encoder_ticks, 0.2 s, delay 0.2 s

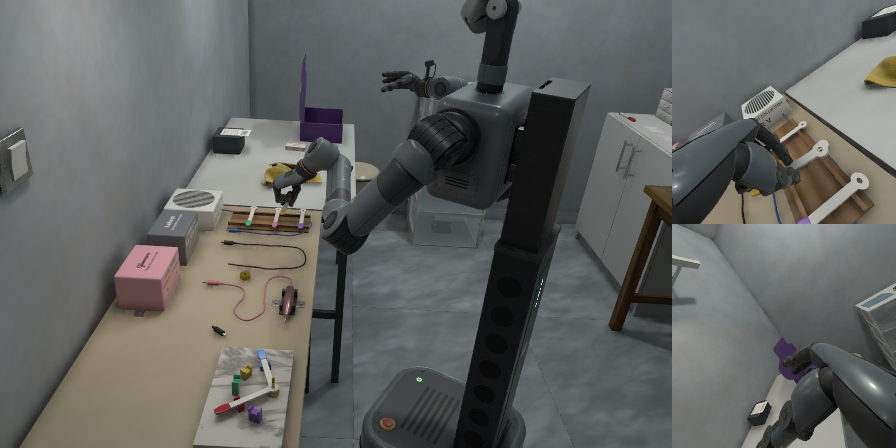R joints -8 17 40 138 -143 58 -109, 506 -376 385, 88 40 -26, 43 -90 10, 96, tips 17 -13 122, 29 106 123, 6 107 125, -18 107 121. L joints 30 24 -49 100 1 -86 84, 588 57 82, 7 -12 -99, -91 -42 -1, 0, tips 25 -37 125, 25 -61 124, 6 -36 73, -12 -33 68. Torso joints 670. Camera -318 1295 818, 45 -76 -46, -85 -53 5
1959,2236,2505,3614,416,2710,804,96,17,-13,122,29,106,123,6,107,125,-18,107,121,2385,2317,1485,3183,2065,1066,3009,0,25,-37,125,25,-61,124,6,-36,73,-12,-33,68,670

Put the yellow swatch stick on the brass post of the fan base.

1960,2236,2505,3613,416,2710,803,96,17,-13,122,29,106,124,6,107,125,-18,107,121,2254,2576,1604,3378,2278,1277,2728,0,25,-45,123,25,-56,123,6,-36,74,-13,-33,69,670
